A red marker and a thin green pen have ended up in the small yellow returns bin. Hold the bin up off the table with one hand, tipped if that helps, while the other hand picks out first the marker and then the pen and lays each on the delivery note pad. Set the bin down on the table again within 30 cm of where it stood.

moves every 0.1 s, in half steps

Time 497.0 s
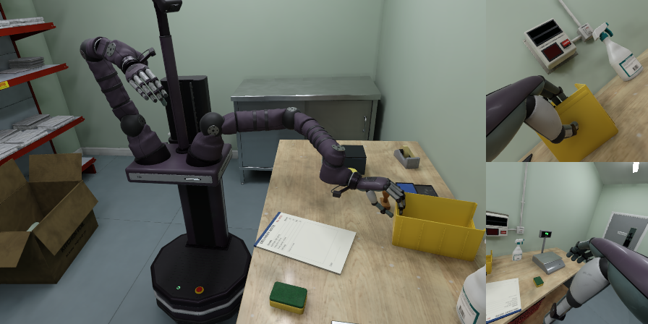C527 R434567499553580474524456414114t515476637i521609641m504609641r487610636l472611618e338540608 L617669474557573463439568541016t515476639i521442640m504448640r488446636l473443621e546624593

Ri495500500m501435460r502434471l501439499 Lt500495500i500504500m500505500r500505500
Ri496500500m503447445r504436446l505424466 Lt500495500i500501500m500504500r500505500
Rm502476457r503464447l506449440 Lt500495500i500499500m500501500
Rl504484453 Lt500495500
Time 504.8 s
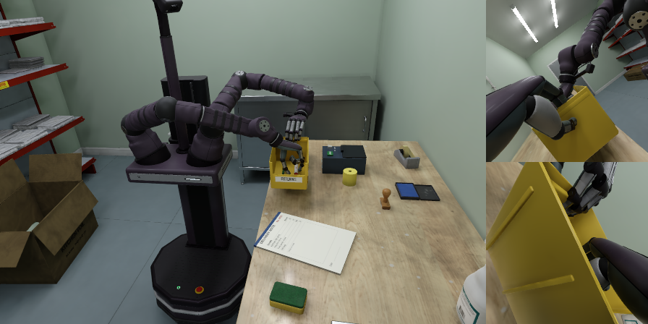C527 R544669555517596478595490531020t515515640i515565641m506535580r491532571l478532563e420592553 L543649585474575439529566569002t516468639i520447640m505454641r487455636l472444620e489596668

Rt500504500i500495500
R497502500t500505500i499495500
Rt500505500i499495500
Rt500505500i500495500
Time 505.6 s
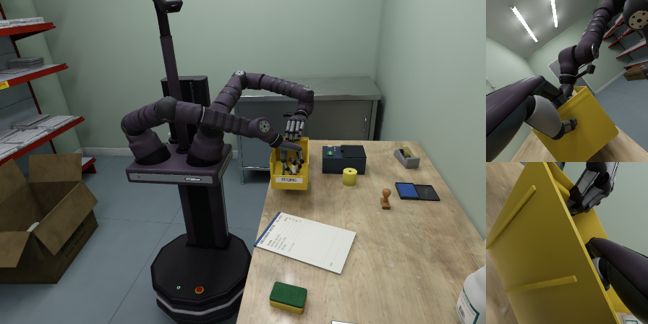C527 R544669555517596478595490531006t514524640i515555642m506535580r491532571l478532563e421592553 L543649585474575439529566570002t516468639i520447640m505454641r487455636l472444620e489595668

Rt501506498i501493496m500500498r500500498l500500498
Rt501510497i501490495m500500496r500500496l500500497
Rt501511498r500500496l500500497
Ri501491497m500500496r500500496l500500497
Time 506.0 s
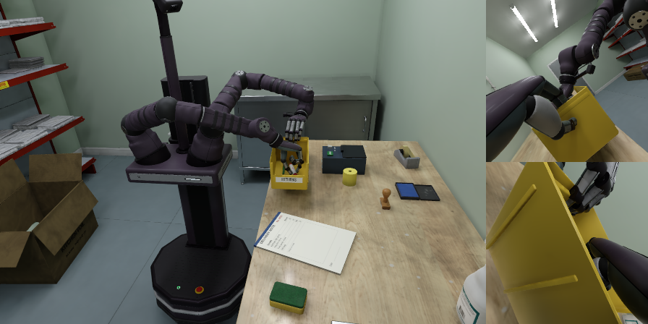C527 R544669555517596478595490531004t514525639i515553640m506535577r491532567l478532560e421592553 L543649585474575439529566570002t516468639i520447640m505454641r487455636l472444620e489595668

Rm500500496r500501496l500501497
Rt502510498m500500496l500501497
R497500500m500500496r500501497l500501497
Rm500500496r500501497l500501497
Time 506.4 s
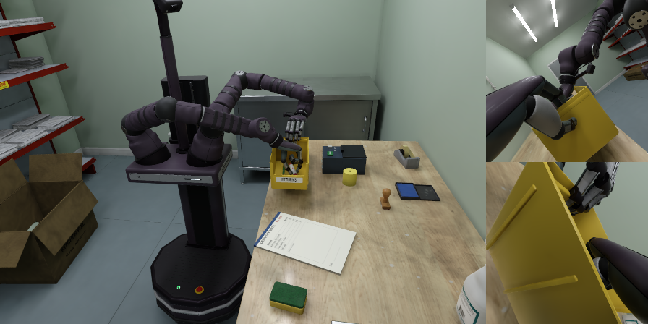C527 R544669555517596478595490531004t514525639i515553640m507535572r491533563l478533556e421592553 L543649585474575439529566570002t516468639i520447640m505454641r487455636l472444620e489595668

Li500506498r501504498
Rm500501496r500501497l499501498
hold
R497500500r499501498l499501498
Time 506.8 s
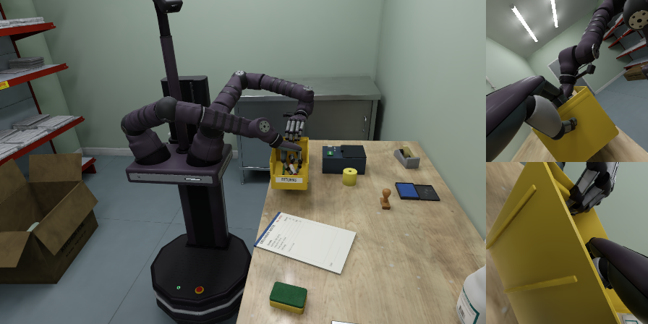C527 R544669555517596478595490531004t514525639i515553640m507536567r491535559l477534553e421592553 L543649585474575439529566570002t516468639i521447640m505454641r488455636l472444620e489595668

Rm500501499r499502499l500501499
hold
R497494500 L497496500494500499500
R497484500
R496468498
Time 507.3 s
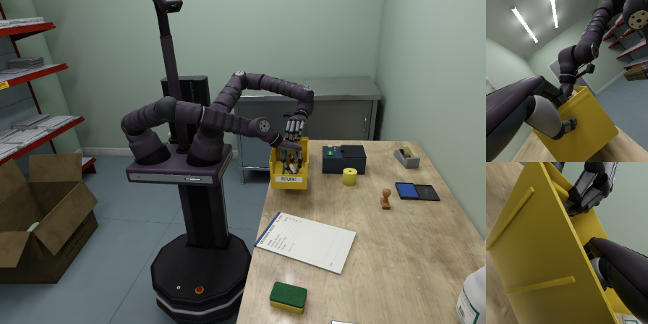C527 R544668555517596478595490531005t514525639i515553640m507537566r490537558l477535552e420592553 L543649584474575439529566569002t516468639i521447640m505454641r488455636l472444620e489596668

R493452498
R489432498
R481414502
R476398501
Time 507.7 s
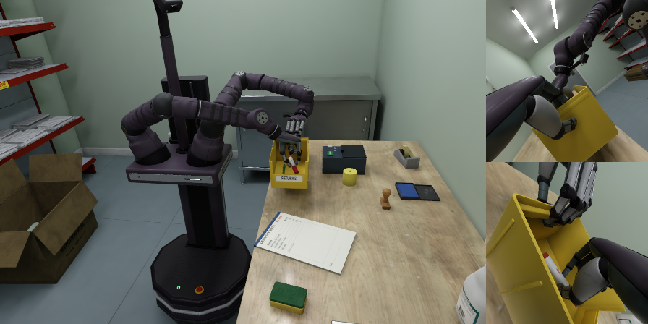C527 R542658555518596478595490531005t514525639i515553640m507537566r490537558l477535552e418588553 L543649584474574438529567569002t516468639i521447640m505454641r488455636l472444620e489596669

R473388500e466462495 L497496500498500501500
R473388500
R474396499
R477414500
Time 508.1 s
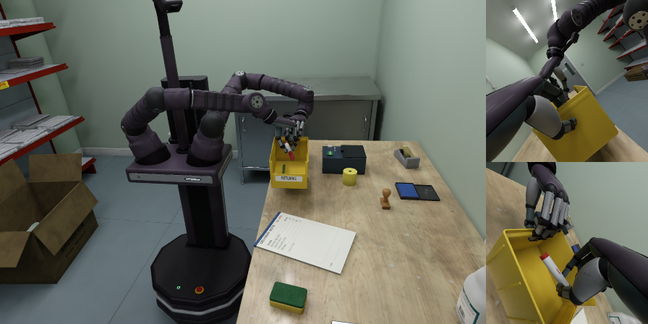C527 R539641555518596478594490531005t514525639i515553640m507537566r490537558l477535552e412581552 L542649584474575439528567569002t516468639i521447640m505454641r488455636l472444620e489596668

R483432500
R488454501
R492474499
hold
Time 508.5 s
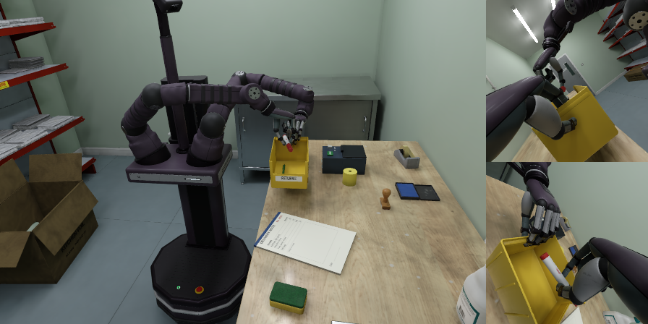C527 R537634555518596478594490531005t514525639i515553640m507537566r490537558l477535552e410578553 L542649584474575439528567569002t516468639i521447640m505454641r488455636l472444620e489596668

hold
hold
hold
R495492484500504500500
R492486463500508497500
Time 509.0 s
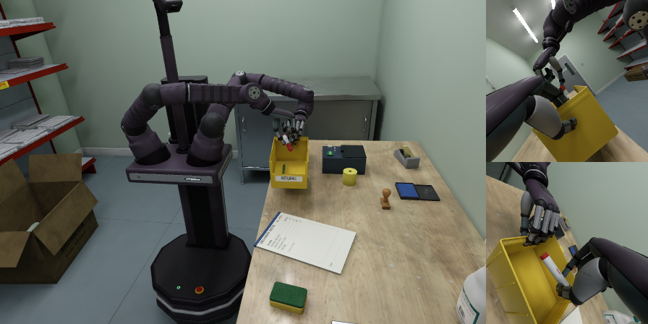C527 R537634554517596478595490530005t514525639i515553640m507537566r490537558l477535552e410578553 L542649585474575439528567569002t516468639i521447640m505454641r488455636l472444620e489596668

R490490430499516496500
R487500400498522494500e487510482
R486508378496526495500
R483514368496528495500
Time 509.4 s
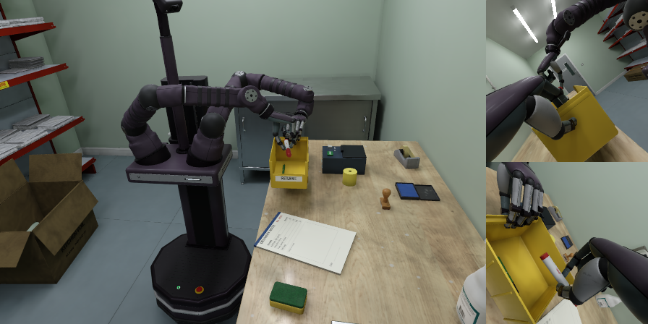C527 R535634539517595475597488519005t514525639i515553640m507537566r490537558l477535552e408578550 L542649584474575439528567569002t516468639i521447640m505454641r488455636l472444620e489596668

R484518365497528492500
R483522363497528492500 Li500505499
R482532366497528492500e499526478
R485542369495526494500e504534479
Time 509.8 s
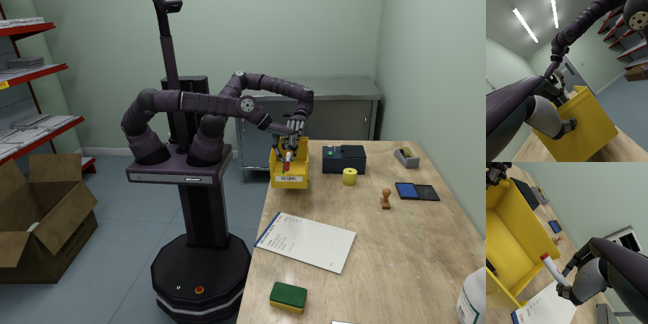C527 R533638518516594471599485504005t514525639i515553640m507537566r490537558l477535552e407581548 L542649584474575439528567569002t515468639i521447641m505454641r488455636l472444620e489596668

R484558375495526494500e509540478
R486570381495524494500
R486582391495522494500
R487592400496522495500
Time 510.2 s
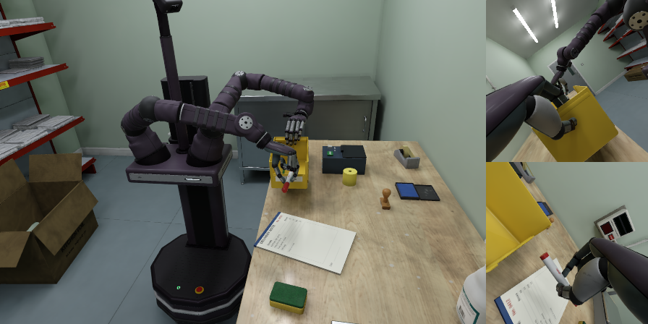C527 R531649499515593467598482492005t514525639i515553640m507537566r490537558l477535552e408588544 L542649584474575439528567569002t515468639i521447641m505454641r488455636l472444620e489596668

R488602407496520495500
R489608416496518495500
R490612420496516495500e525576486
R491612424496516495500e526584488
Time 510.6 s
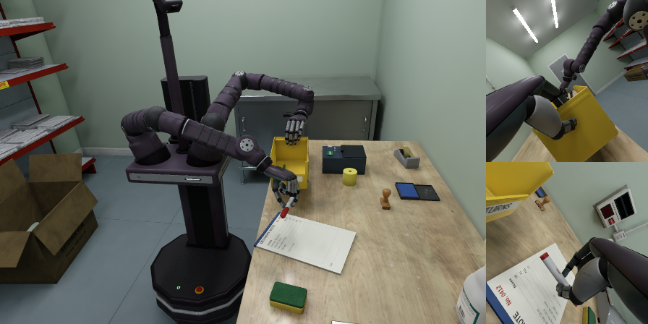C527 R530666485513593465596480482005t514525639i515553640m507537566r490537558l477535552e412597542 L542649584474575439528567569002t515468639i521447641m505454641r488455636l472444620e489596668

R491608437496514495500e525586486
R492600453498510497500
R494584472
R495566484
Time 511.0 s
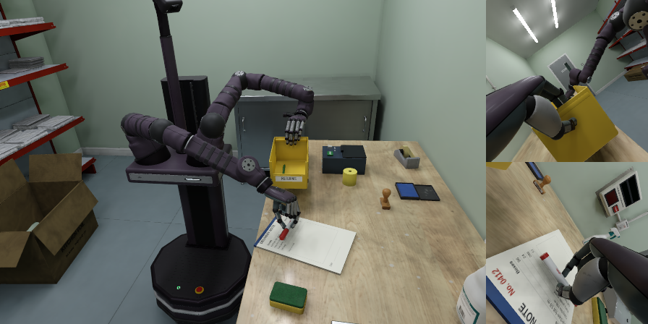C527 R529681477512592463595478477005t514525639i515553640m507537566r490537558l477535552e415609541 L542649584474575439528567569002t515468639i521447641m505454641r488455636l472444620e489596668

R497542492
hold
hold
hold
hold
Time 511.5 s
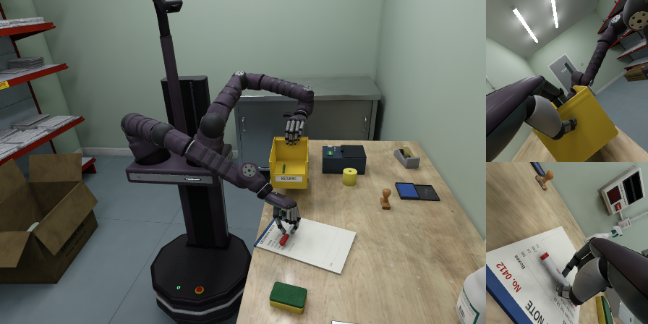C527 R529685477512592463595478477005t514525639i515553640m507537566r490537558l477535552e415613540 L542649584474575439528567569002t515468639i521447641m505454641r488455636l472444620e489596668

Rt501505499i501496499
R497502502t500499500i500499500
Rt500498500i500502500
Rt500495500i500504499
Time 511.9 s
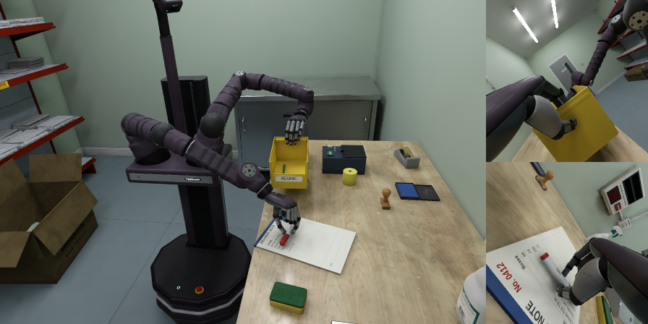C527 R529685477513592463595478477006t514525639i515555641m507537566r490537558l477535552e415613540 L542649584474575439528567569002t515468639i521447641m505454641r488455636l472444620e489596668

R497496500t501489500i500512499m500499503r500498503l500499502
R497490500t501482500i500518499m500499507r500498506l500498505
R497478500t502481500i500513500m500499507r500498506l501497507 Lt496484495i500506497m500510493r501503498
R497466500t502485500m500500508r501499507l501498507
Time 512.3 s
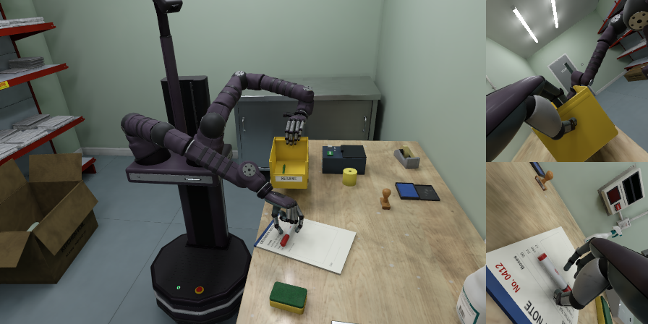C527 R529684477512592463595478477029t515509639i515571640m507536572r490534563l478533557e415612540 L542649584474575439528567569002t515468639i521447641m505454641r488455636l473444620e489596668

R498448501t501495500i500500501m500499507r501498506l500499505
R497438502t500506501
R497450502t499509500m500499503r500499502
Rm500500501
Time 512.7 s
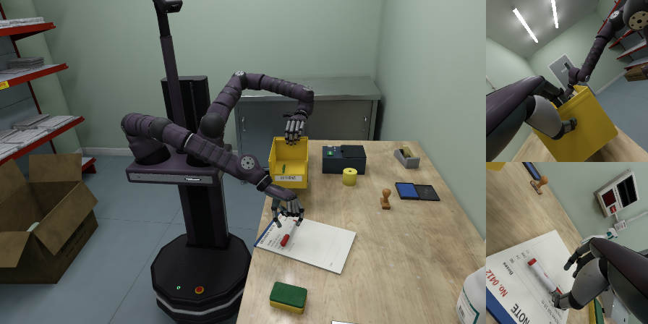C527 R529676477513592463595478477029t515509640i515572641m507535579r491532569l478532562e415607541 L542649584474575439528567569002t515468639i522448640m505454641r488455636l473444620e489596668

R497488502t500503500r500500501
hold
hold
hold
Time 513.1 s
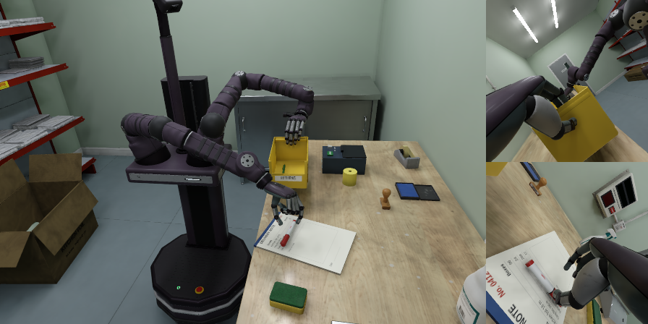C527 R529675477512592463595478477026t515512640i515571641m507535580r491532570l478532562e415607541 L542649584474575439528567569002t515468639i522448640m505454641r488455636l473444620e489596668

hold
Rt500496501i500505501
Rt500485502i500518502
Rt500473500i500530501
Rt500473498i500530499
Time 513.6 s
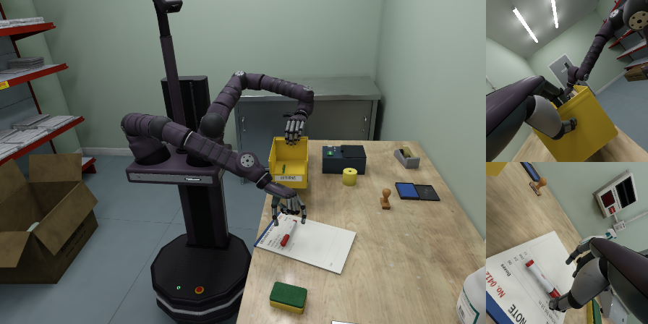C527 R529675477512592463595478477060t515491641i515596643m507535580r491532570l478532562e415607541 L542649584474575439528567569002t515468639i522448640m505454641r488455636l473444620e489596668

Rt500479496i500519498
hold
hold
hold
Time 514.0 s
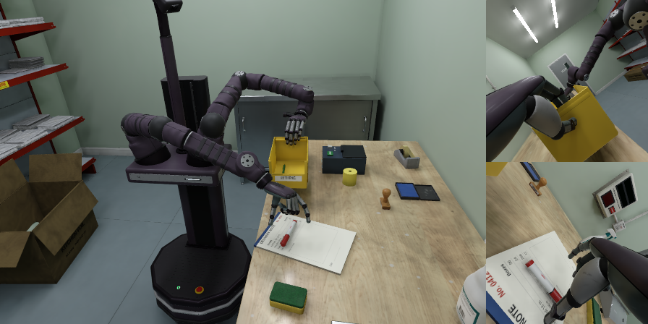C527 R529675477512592463595478477081t515476638i515609641m507535580r491532570l478532562e415607541 L542649584474575439528567569002t515468639i522448640m505454641r488455636l473444620e489596668

R499478516503498500500t500505502i500495500
R502456533504494502500t500511502i500489500
R506426558507490502500t500511502i500489500 Lt497484495i499504499r500503499
R506406575509486506500t500512500i500489499
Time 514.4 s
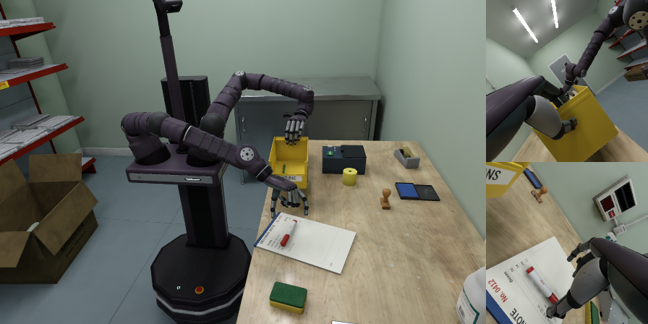C527 R530668482513593465596479480064t515487640i515597641m507535580r491532570l478532562e414603542 L542649584474575439528567569002t516468639i521447641m505454641r488455636l473444620e489596668

R507390590510484507500t500502500i500499500
R508384594510484507500t500507501i500494500m500500498r500500498l500500499 Li500506498r501504498
R509382598512484506500t500501500i500498500m500500501r500499500l500500501e488450514
R509382598513482508500t500506500i500493500m500500499r500500499l500500499
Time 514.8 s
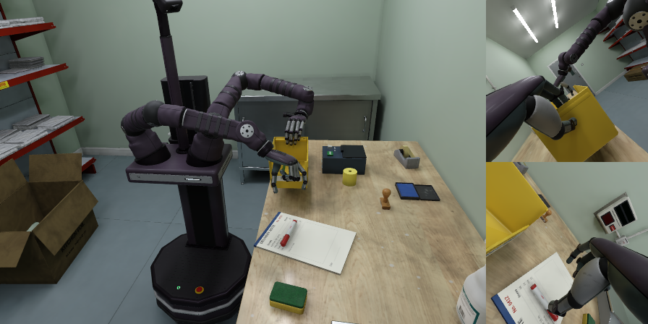C527 R532650497513595472598483487055t515493640i515592641m507535579r491532569l478532562e411592544 L542649584474575439528567569002t516468639i522447641m505455641r488455636l473444620e489596668

R508386601513482508500t500500499i500499500m500500501r500500501l500500501
R510394607514480509500t500501500i500496500
R513408618514478509500t500498500i500501500
R513426628517476510500t500499500
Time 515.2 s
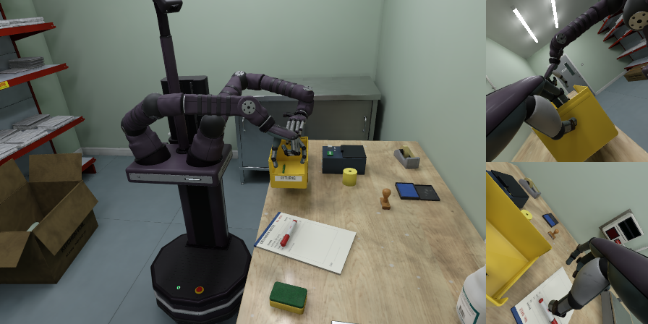C527 R534635515511597480599488497054t515494640i515589641m507535580r491532570l478532563e411586547 L542649584474575439528567569002t516468639i522447641m505455641r488455636l473444620e489596668

R515448636517474510500e528488527
R515472641518474511500e528498527
R518496644518474511500e532506526
R517514642518474511500e535512524
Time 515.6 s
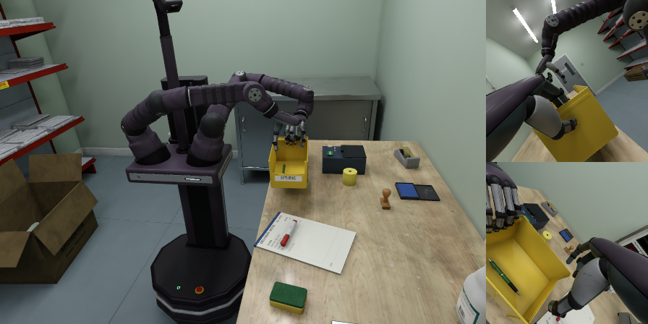C527 R537631537507599491599494510054t515493640i515590641m507535580r491532570l478532563e414584551 L542649584474575439528567569002t516468639i522447641m505455641r488455636l473444620e489596668

R516528638518476511500e535516524
R514534632517476510500e536520521
R511532609513480508500e533520520
R508524584509484506500
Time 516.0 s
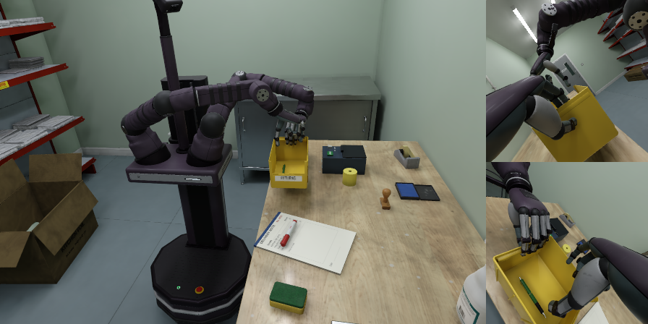C527 R539636558503600499598498522054t515493640i515590641m507535580r491532570l478532563e419586555 L542649585474575439528567569002t516468639i522447641m505455641r488455636l473444620e489596668

R504516549
R501506524504496502500
R498502507
hold
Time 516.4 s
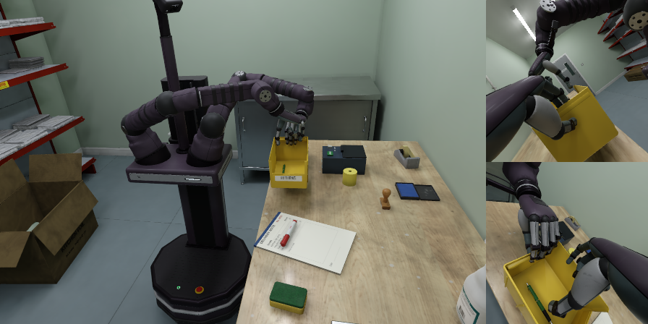C527 R540637562501600502597499525054t515493640i515590641m507535580r491532570l478532563e421588556 L542649584474575439528567569002t516468639i522447641m505455641r488455636l473444620e489596668

hold
R496522498
R496548495
R496578491 Lt498484495
R496596488
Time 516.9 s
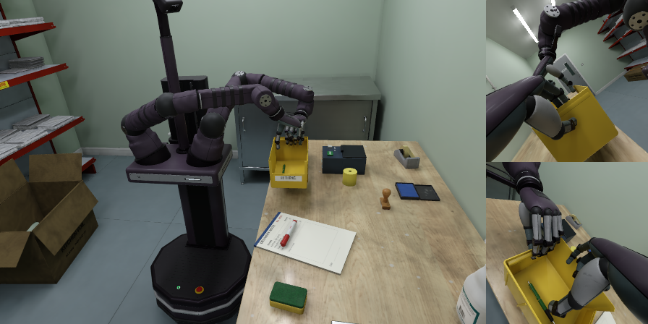C527 R540643562501600502597499524054t515493640i515590641m507535580r491532570l478532563e421589555 L542649585474575439528567569002t516468639i522447641m505455641r488455636l473444620e489596668

R496608488499500498500e500540477
R497608490e502542479
R496596491e504540482
R496574495
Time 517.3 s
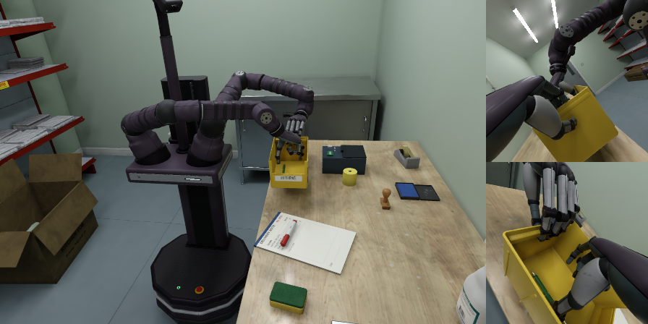C527 R540660560501600501597498524054t515493640i515590641m507535580r491532570l478532563e421595551 L542649584474575439528567569002t516468639i522447641m505455641r488455636l473444620e489596668

R496548498
hold
hold
hold
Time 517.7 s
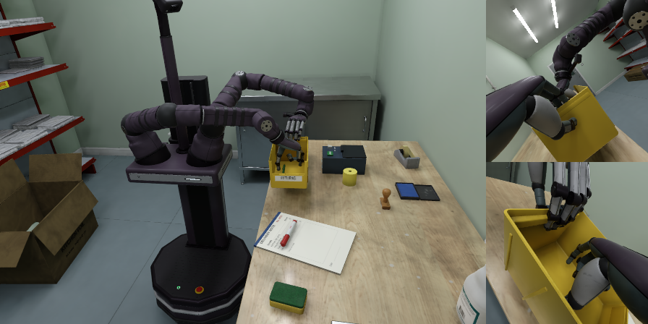C527 R539666560502600501597498524054t515493640i515590641m507535580r491532570l478532563e421597550 L542649584474575439528567569002t516468639i522447641m505455641r488455636l473444620e489596668

hold
hold
R497510500t500504500i500495500
R499520498
R497522500t500504500i500495499
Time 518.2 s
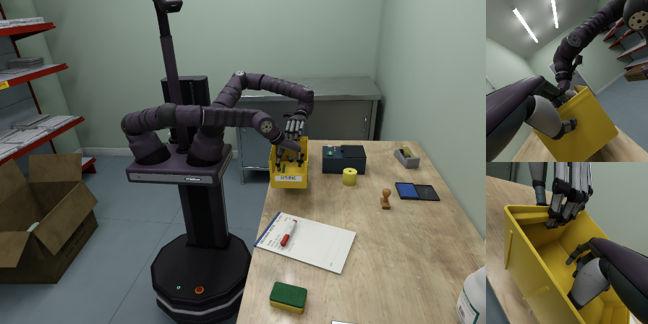C527 R539667560502600501597498524050t515496640i515587641m507535580r491532570l478532563e421598550 L542649584474575439528567569002t516468639i522447641m505455641r488455636l473444620e489596668

R497518500t500504498i500495494
R497514500t500504496i500495493
R497514500t500504495i500496493
R497514500t499504494i500496493
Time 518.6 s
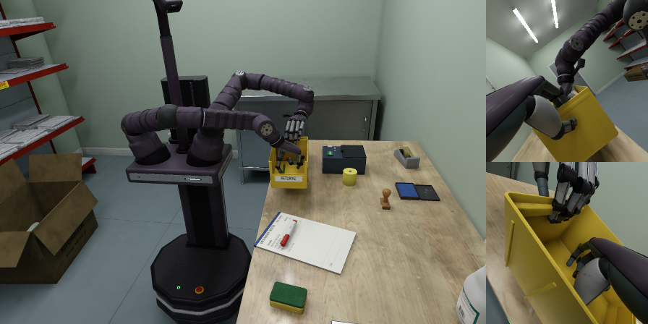C527 R539670560502600501597498524041t515501636i515580633m507535580r491532570l478532563e422599550 L542649584474575439528567569002t516468639i522447641m505455641r488455636l473444620e489596668

R498514501t499503495i500496493
R498514501t500506491i500496493
R499514498t500505491i500495494
R499514498t500505492i500495496 Lt499484495i499506497m500509494
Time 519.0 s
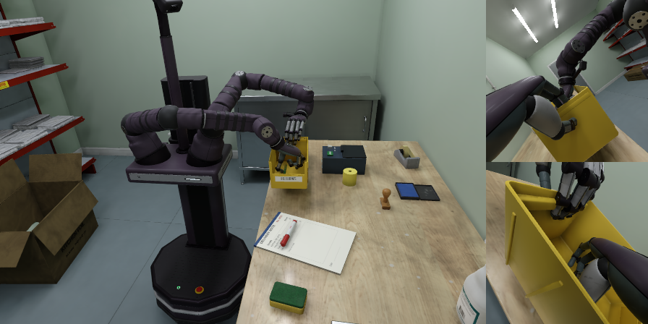C527 R540672560502600501597498524032t515508626i515574624m507535580r491532570l478532563e422600550 L542649584474575439529566569002t516468639i522447641m505455641r488455636l473444620e489596668

R499512498t500503496i500496499
R497508500t500506498i500495500
Ri500495500
Rt500505500i500495500
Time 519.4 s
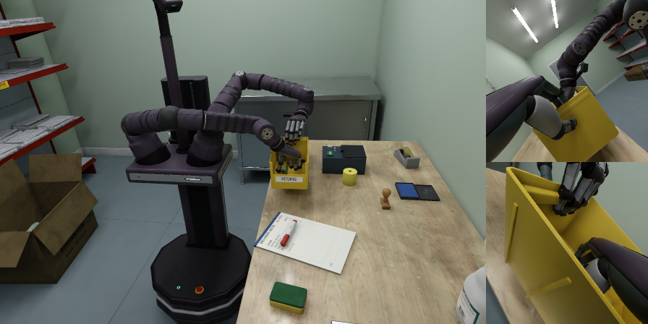C527 R540674560502600501597498524022t515514622i515568623m507535580r491532570l478532563e423600550 L543649584474575439528566569002t516468639i521447640m505455641r488455636l473444620e489596668

Rt501504500i501495500
Rt501504500i501495500
Ri501495500
Rt500502500i500495500
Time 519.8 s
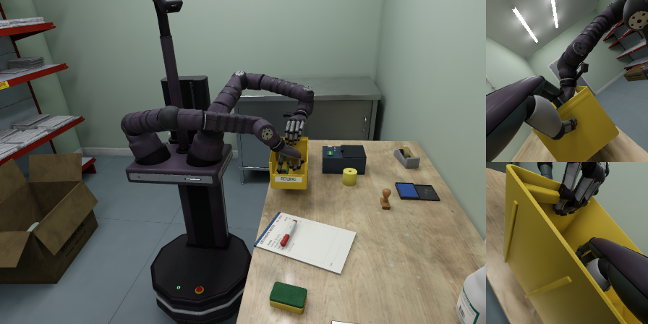C527 R540674560502600501597498524015t516518622i516561623m507535580r491532570l478532563e422600550 L542649584474575439528566569002t516468639i521447640m505455641r488455636l473444620e489596668

Rt500502500i500495500
Rt500504500i500495500
Rt501505500i501495500
Rt501505500i501495500
